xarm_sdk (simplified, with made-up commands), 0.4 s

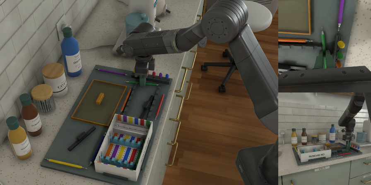R 445 -461 24, 0 0 -100, -33 -94 0, 7. Base. Camera 664 570 1007, -14 -70 -70, -98 19 0
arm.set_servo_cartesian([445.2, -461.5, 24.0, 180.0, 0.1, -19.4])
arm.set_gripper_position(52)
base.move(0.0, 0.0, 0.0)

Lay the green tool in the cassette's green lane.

arm.set_servo_cartesian([445.8, -459.6, 72.7, 180.1, -0.3, -18.9])
arm.set_gripper_position(2)
base.move(-0.1, -0.1, 0.0)
